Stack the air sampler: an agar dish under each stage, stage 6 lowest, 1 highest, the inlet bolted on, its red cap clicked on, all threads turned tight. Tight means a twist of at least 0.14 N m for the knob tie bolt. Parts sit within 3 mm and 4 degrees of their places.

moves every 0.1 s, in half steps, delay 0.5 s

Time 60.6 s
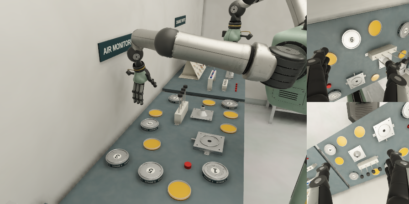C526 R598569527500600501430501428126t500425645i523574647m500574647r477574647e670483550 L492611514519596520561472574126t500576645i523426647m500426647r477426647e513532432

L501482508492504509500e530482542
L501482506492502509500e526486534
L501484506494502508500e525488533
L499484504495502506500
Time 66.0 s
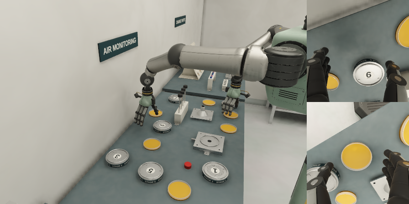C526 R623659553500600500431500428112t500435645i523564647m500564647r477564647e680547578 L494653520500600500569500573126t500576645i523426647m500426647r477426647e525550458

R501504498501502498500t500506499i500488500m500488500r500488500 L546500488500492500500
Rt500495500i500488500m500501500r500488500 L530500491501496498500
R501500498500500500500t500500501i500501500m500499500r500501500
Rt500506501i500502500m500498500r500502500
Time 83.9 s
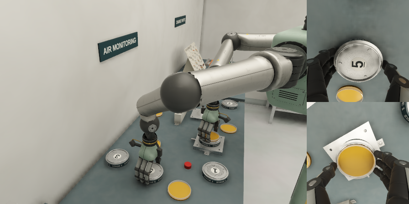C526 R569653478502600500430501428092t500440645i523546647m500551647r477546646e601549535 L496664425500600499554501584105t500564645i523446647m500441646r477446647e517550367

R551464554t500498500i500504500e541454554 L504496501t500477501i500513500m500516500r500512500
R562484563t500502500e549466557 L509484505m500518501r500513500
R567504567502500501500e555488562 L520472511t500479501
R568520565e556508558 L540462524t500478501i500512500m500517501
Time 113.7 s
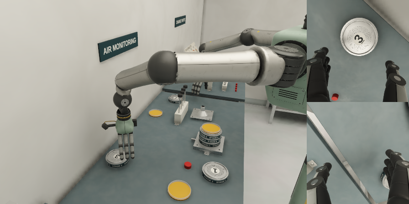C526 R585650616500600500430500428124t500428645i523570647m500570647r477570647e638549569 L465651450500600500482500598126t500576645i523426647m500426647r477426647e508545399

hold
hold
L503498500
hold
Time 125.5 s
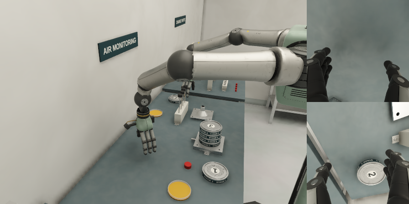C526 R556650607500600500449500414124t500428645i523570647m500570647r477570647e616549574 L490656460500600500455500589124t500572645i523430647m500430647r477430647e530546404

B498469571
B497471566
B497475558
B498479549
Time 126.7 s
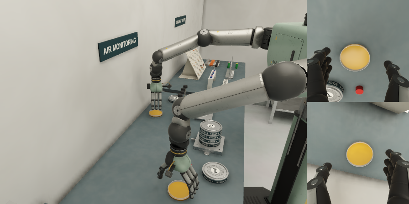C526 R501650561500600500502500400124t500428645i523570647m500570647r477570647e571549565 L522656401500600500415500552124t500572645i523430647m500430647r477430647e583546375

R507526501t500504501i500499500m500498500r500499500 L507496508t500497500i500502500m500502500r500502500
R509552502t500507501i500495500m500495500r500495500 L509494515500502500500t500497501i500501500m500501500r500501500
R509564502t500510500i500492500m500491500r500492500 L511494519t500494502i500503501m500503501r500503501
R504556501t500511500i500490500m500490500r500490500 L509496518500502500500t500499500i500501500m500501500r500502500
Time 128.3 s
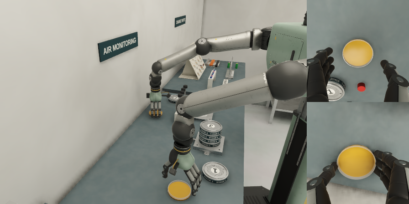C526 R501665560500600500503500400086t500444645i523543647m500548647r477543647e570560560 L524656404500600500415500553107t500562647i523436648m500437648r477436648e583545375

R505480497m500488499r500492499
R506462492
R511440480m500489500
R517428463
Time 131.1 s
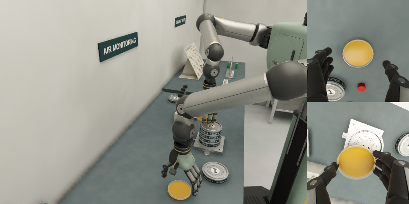C526 R566631481500600500503500400084t500445645i523542647m500547647r477542647e569528546 L524656404500600500415500553117t500569645i523433647m500433647r477433647e583545375

R503498503
hold
R502504501501500498500
R500516497
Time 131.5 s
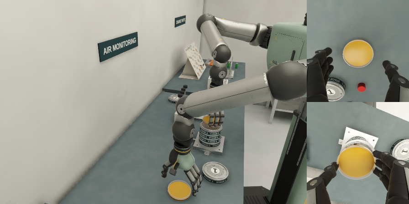C526 R570631478500600500503500400084t500445645i523542647m500547647r477542647e568528544 L524656404500600500415500553117t500569645i523433647m500433647r477433647e583545375

R499522494
R500518497
R502514501
R503510503
R503506503500500500500
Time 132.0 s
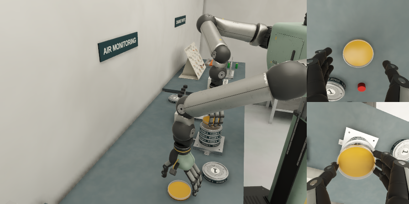C526 R570633478501600501502501400084t500445645i523542647m500547647r477542647e568529544 L525656404500600500415500553117t500569645i523433647m500433647r477433647e583545375

R503506503
hold
hold
Rt500510500i500497500m500493500r500496500
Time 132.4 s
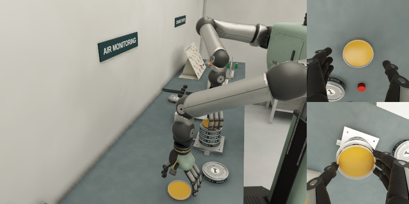C526 R569637477501600501503501400084t500445645i523542647m500547647r477542647e568532542 L524656404500600500415500553117t500569645i523433647m500433647r477433647e583545375

Rt500503500i500499500m500498500r500499500
Rt500499500i500501500m500501500r500501500
hold
Rt500499500i500501500m500501500r500501500
R502496501t500499500i500501500m500501500r500501500
R502490501t500497500i500504500m500503500r500504500
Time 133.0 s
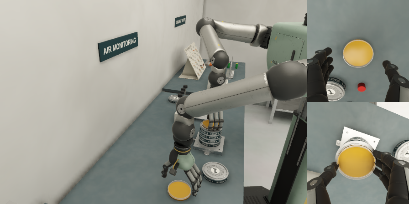C526 R570637477501600501503501400087t500443645i523543647m500548647r477543646e568533542 L524656404500600500415500553117t500569645i523433647m500433647r477433647e583545375

R502484501t500495500i500509500m500507500r500510500
R503476503t500493500i500514500m500509500r500514500
R501470506t500492500i500515500m500511500r500515500
R494466523t500491500i500514500m500511500r500513500
R489464545t500491500i500512500m500512500r500512500e511472547
R481462572t500490500i500511500m500510500r500511500e517470568
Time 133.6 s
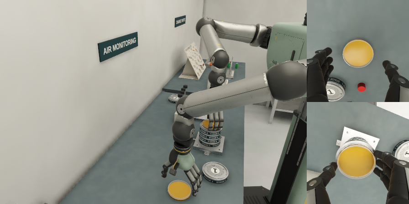C526 R569636477501600501503501400092t500441645i523546647m500551647r477547647e568532542 L524656404500600500415500553117t500569645i523433647m500433647r477433647e583545375

R474460589t500494500i500509500m500508500r500510500e524470584
R466462599t500495500i500507500m500506500e531474589
R463464599t500498500r500503500
R459466598
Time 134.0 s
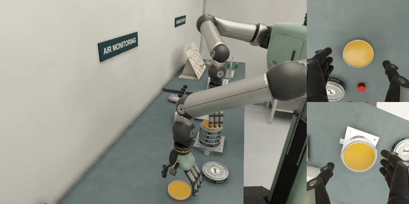C526 R568629482501600501503501400115t500432645i523564647m500564647r477564647e569527548 L524656404500600500415500553117t500569645i523433647m500433647r477433647e583545375

R458468600
R456470598502500501500
R456474598e537488556
R455478597e535492549
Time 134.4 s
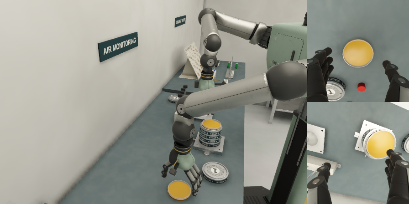C526 R561621502501600500503500400126t500425645i523574647m500574647r477574647e576521568 L524655404500600500415500553117t500569645i523433647m500433647r477433647e583545375

R453480596e531496541
R451486599e526502534
R452490597e521504528
R453496599e517506524
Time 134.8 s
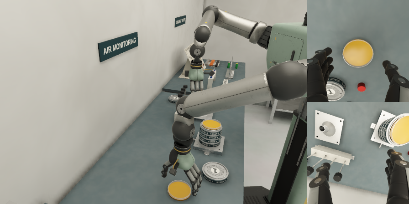C526 R551615523501600500503500400126t500424645i523574647m500574647r477574647e585519584 L524655404500600500415500553117t500569645i523433647m500433647r477433647e583545375

R453500599500502503500e512508517
R455510600e509512515
R459518601e501516508
R468528597e498518506
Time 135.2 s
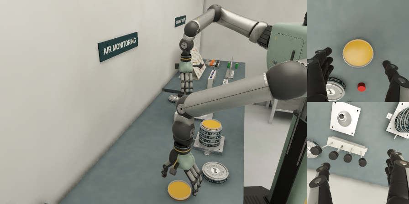C526 R540612544501600500503500400126t500424645i523574647m500574647r477574647e592519592 L524655404500600500415500553117t500569645i523433647m500433647r477433647e583545375

R473540599
R486550594
R498560588
R510570583e505552519
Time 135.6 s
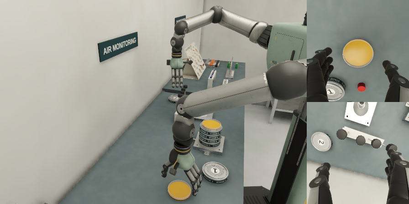C526 R530614566501600500502500400126t500424645i523574647m500574647r477574647e594521597 L524655404500600500415500553117t500569645i523433647m500433647r477433647e583545375

R520574573e513560526
R534578569e522560530
R541576561e526552529
R544570556e525550523
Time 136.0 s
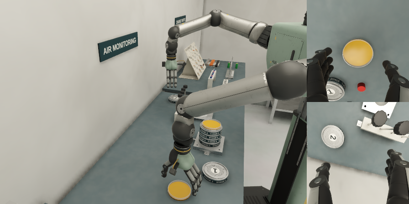C526 R526625587501600500502500400126t500424645i523574647m500574647r477574647e595527600 L524656404500600500415500553117t500569645i523433647m500433647r477433647e583545375

R542558547e523536519
R535542536
R524526525
R512512510
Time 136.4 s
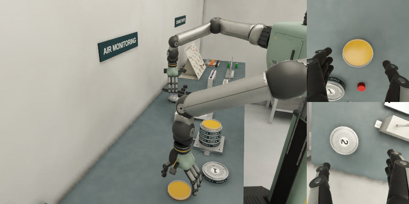C526 R533642602501600500502500400126t500424645i523574647m500574647r477574647e600539606 L524655404500600500415500553117t500569645i523433647m500433647r477433647e583545375

R507502501500502500500
hold
hold
hold
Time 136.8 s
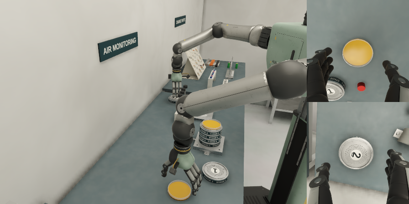C526 R539652611501600500502500400126t500424645i523574647m500574647r477574647e605545610 L524655404500600500415500553117t500569645i523433647m500433647r477433647e583545375

hold
R500498497
hold
R501496496
hold
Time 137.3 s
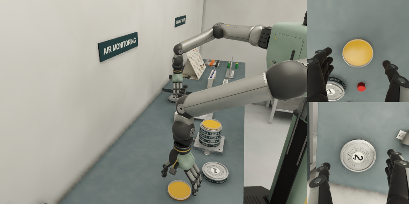C526 R540652611501600500501500400126t500424645i523574647m500574647r477574647e606545611 L524655404500600500415500553117t500569645i523433647m500433647r477433647e583545375

hold
R501520498502500501500t500502500i500498500m500498500r500498500
R500544500t500505500i500494500m500494500r500495500
R500550500t500508500i500491500m500491500r500492500
R500542500t500510500i500490500m500490500r500490500
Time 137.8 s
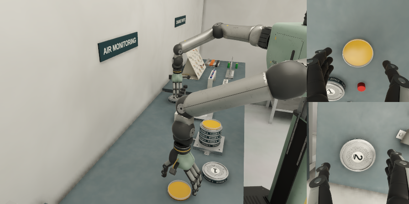C526 R540652611501600500501500400126t500424645i523574647m500574647r477574647e605545610 L524655404500600500415500553117t500569645i523433647m500433647r477433647e583545375

R501528498t500510500i500490500m500490500r500489500
R504514498t500509500i500490500m500490500r500489500
R504504498t500507500i500490500m500489500r500489500
Rt500501500i500490500m500503500r500489500
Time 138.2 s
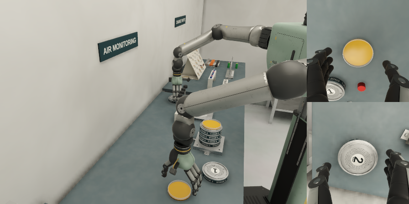C526 R539660611500600501501501400122t500429645i523568647m500568647r477569647e603549609 L524655404500600500415500553117t500569645i523433647m500433647r477433647e583545375

R503500500t500494500i500490500r500489500
Rt500502501i500501500m500497501r500501500
Rt500513502i500499500m500491500r500499500
Rt500525503i500498501m500486501r500497501
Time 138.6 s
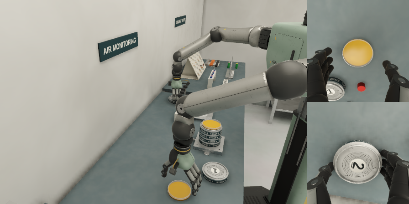C526 R539664611500600501501501400104t500438645i523556647m500559647r477556647e602551608 L524655404500600500415500553117t500569645i523433647m500433647r477433647e583545375

Rt500524502i500493501m500489501r500493501
R501494496t500523501i500489500m500485501r500488500
R496484489i500487500m500484501r500487500
R487472481
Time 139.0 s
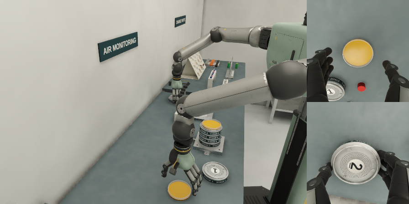C526 R539665611500600501501501400105t500435645i523553647m500558647r477553647e602551608 L524655404500600500415500553117t500569645i523433647m500433647r477433647e583545375

R472462465i500488500
R460456447
R448450427
R446450418e445478453
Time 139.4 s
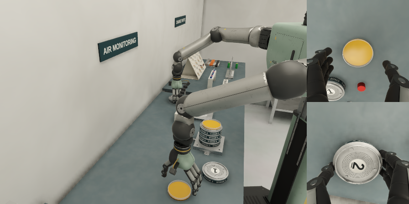C526 R539664611500600501501501400102t500439646i523554647m500559647r477554647e602551608 L524655404500600500415500553117t500569645i523433647m500433647r477433647e583545375

R447452413
R449454410
R455456409
R459458408
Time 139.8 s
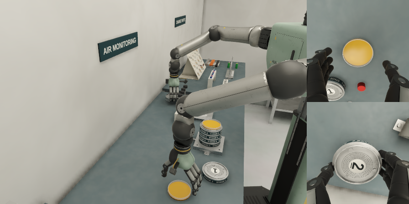C526 R530655600500600501501501400102t500438645i523553647m500558647r477553647e596548604 L524655404500600500415500553117t500569645i523433647m500433647r477433647e583545375

R463458403
R470462401
R477464399
R486466396e465484435
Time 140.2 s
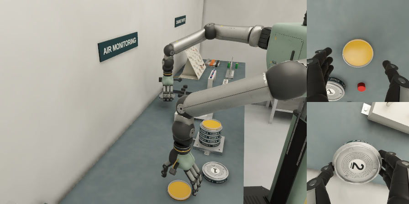C526 R519646581500600501501501400102t500438645i523553647m500558647r477553647e586543593 L524655404500600500415500553117t500569645i523433647m500433647r477433647e583545375

R497466392
R507470393
R522476394498500499500e480480448
R532478400e485476455
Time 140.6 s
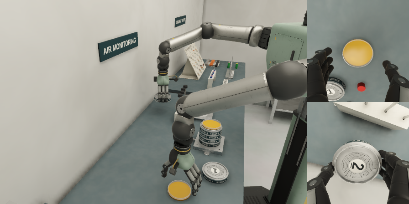C526 R511638560500600501501501400102t500438645i523553647m500558647r477553647e578541581 L524656404500600500415500553117t500569645i523433647m500433647r477433647e583545375

R545478400e491478467
R557480404e491478467
R568484413e495480475
R574486418e495488478
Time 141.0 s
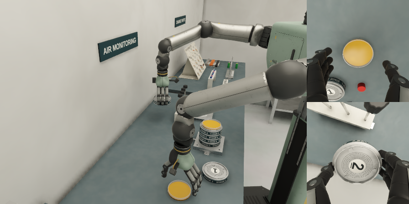C526 R512632537500600501501501400102t500438645i523553647m500558647r477553647e573537571 L524656404500600500415500553117t500569645i523433647m500433647r477433647e583545375

R580488423e495492478
R585488427e496480473
R589490431e495480471
R588492435e494490469
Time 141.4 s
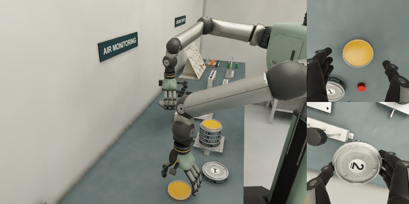C526 R523629516500600501501501400102t500438645i523553647m500558647r477553647e572531565 L524655404500600500415500553117t500569645i523433647m500433647r477433647e583545375

R590496434e492498462
R587498431
R576502438
R565504442e492498447
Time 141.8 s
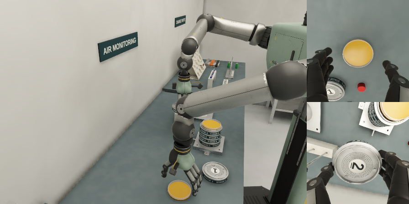C526 R538627502500600501501501400102t500438645i523553647m500558647r477553647e572528562 L524655404500600500415500553117t500569645i523433647m500433647r477433647e583545375

R548504457e497484449
R534504468e499488460
R517502485
hold
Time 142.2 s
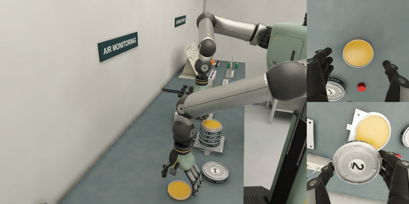C526 R557627487499600501501501400102t500438645i523553647m500558647r477553647e570527555 L524656404500600500415500553117t500569645i523433647m500433647r477433647e583545375

hold
hold
hold
hold
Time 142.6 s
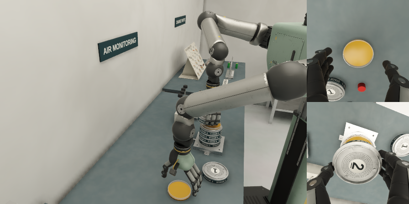C526 R566628477500600501501501400102t500438645i523553647m500558647r477553647e569525544 L524656404500600500415500553117t500569645i523433647m500433647r477433647e583545375

R502498504
R503498505
hold
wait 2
R514508501
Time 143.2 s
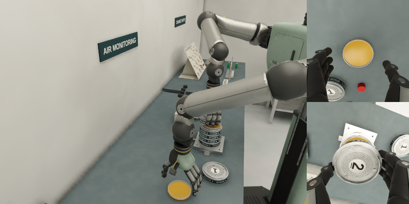C526 R566629478500600500501500400102t500438645i523553647m500558647r477553647e569525544 L524656404500600500415500553117t500569645i523433647m500433647r477433647e583545375

R524518499
R521524499
R510524500501500498500
R503522503
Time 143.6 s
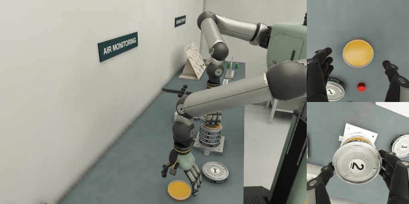C526 R566629478500600500501500400102t500438645i523553647m500558647r477553647e569525544 L524656404500600500415500553117t500569645i523433647m500433647r477433647e583545375

R500518503
R502514501
R502508501
R503502503
